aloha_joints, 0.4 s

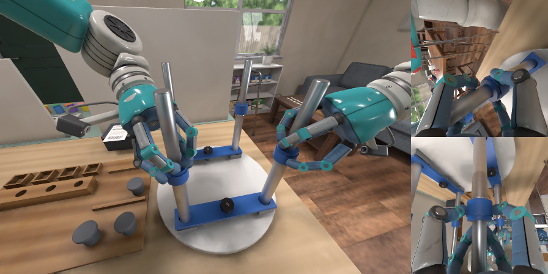R joints 49 81 -76 135 -106 22 126, 334 -177 1014, 23 71 -67, -53 66 53, 29, tips 0 -32 123, 32 0 122, 0 11 116, -11 0 116. L joints 97 29 -114 92 -15 53 111, 306 7 1015, -63 -42 -66, -1 85 -53, 29, tips 0 31 122, 12 0 117, 0 -11 117, -33 0 122. Torso joints 562. Base. Head -8 36. Camera 163 -12 1171, 80 -11 -59, -14 -99 0
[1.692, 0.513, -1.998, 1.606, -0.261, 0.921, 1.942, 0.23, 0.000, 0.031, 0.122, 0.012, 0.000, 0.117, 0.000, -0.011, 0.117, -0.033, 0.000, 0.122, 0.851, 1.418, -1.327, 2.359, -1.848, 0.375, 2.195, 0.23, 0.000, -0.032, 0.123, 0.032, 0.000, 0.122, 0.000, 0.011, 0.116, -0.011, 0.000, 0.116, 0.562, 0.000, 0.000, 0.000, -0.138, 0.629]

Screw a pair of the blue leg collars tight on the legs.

[1.692, 0.430, -1.981, 1.484, -0.311, 1.115, 1.847, 0.11, 0.000, 0.016, 0.117, 0.012, 0.000, 0.117, 0.000, -0.011, 0.117, -0.010, -0.001, 0.114, 0.598, 1.372, -1.075, 2.449, -2.334, 0.528, 2.721, 0.11, 0.000, -0.017, 0.117, 0.010, 0.000, 0.114, 0.000, 0.010, 0.115, -0.010, 0.000, 0.115, 0.561, 0.000, 0.000, 0.000, -0.138, 0.629]
